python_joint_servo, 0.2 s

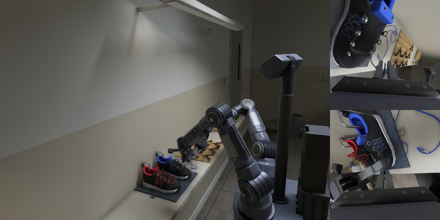R joints 46 38 66 112 -22 36 46, 453 -64 118, 18 69 -70, -30 -64 -71, 4. L joints -32 34 -19 105 58 36 -11, 483 -50 111, 21 -70 -68, 24 -64 73, 12. Torso joints 470. Base. Camera -37 1133 719, 48 -85 -23, -87 -48 -4
right.servo_j([0.798, 0.667, 1.157, 1.951, -0.390, 0.624, 0.810])
right.gripper.move(0.004)
left.servo_j([-0.559, 0.593, -0.325, 1.826, 1.009, 0.631, -0.199])
left.gripper.move(0.012)
torso.move(0.470)
base.move(0.000, 0.000, 0.000)

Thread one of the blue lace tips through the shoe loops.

right.servo_j([0.798, 0.666, 1.158, 1.951, -0.390, 0.624, 0.810])
right.gripper.move(0.000)
left.servo_j([-0.561, 0.592, -0.328, 1.823, 1.005, 0.633, -0.194])
